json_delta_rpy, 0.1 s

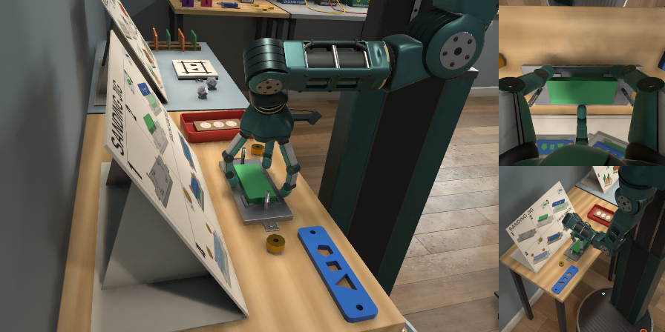R 39 -301 32, 1 0 -100, 96 -28 1, 93, tips 0 -56 152, 49 29 152, -45 26 152. Base. Camera 673 -388 432, -86 8 -51, 5 100 9

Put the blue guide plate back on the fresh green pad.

{"arm": {"grip": 0.59, "thumb": {"thumb_x": 0.0, "thumb_y": 1.2, "thumb_z": 0.1}, "index": {"index_x": -1.6, "index_y": -1.0, "index_z": -0.1}}}
